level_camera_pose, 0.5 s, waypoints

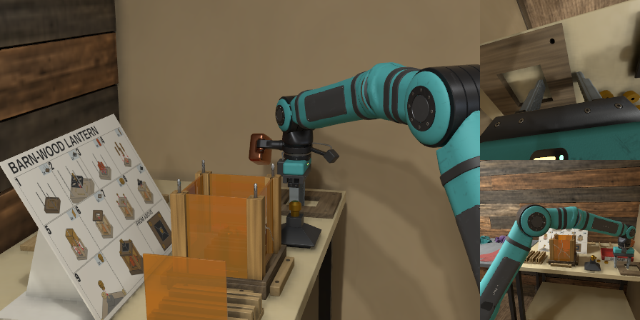R 127 503 1538, 0 100 0, -26 0 -97, 62. Camera 518, 0 24 97, 100 2 0
R532626634500600500474500403062

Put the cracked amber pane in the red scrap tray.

R532617634500600501472500404062
